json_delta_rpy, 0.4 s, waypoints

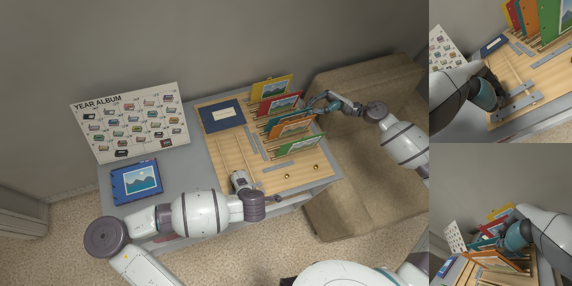R 839 -300 144, -7 95 -31, 100 8 2, 0, tips 21 49 153, 30 66 154, 6 68 154. L 591 70 37, 1 -1 -100, -100 -8 -1, 0, tips 22 -48 152, 30 -67 153, 6 -70 154. Base. Camera 320 239 1080, 43 -9 -90, -22 -98 0

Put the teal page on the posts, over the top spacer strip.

{"right": {"position": {"x": 0.0, "y": 0.0, "z": 15.5}, "thumb": {"thumb_x": 2.9, "thumb_y": 22.5, "thumb_z": -9.5}, "index": {"index_x": -1.1, "index_y": -15.0, "index_z": -6.7}, "middle": {"middle_x": 0.4, "middle_y": -7.9, "middle_z": -3.8}}, "left": {"position": {"x": 2.5, "y": 7.7, "z": 9.0}, "rotation": {"roll": 0.0, "pitch": 0.0, "yaw": -1.2}, "thumb": {"thumb_x": 1.0, "thumb_y": -6.5, "thumb_z": -1.9}, "index": {"index_x": 0.0, "index_y": 2.2, "index_z": -0.8}, "middle": {"middle_x": 0.0, "middle_y": 2.5, "middle_z": -1.0}}, "base": {"forward": 0.1, "left": 0.0, "turn_left": 0.0}}
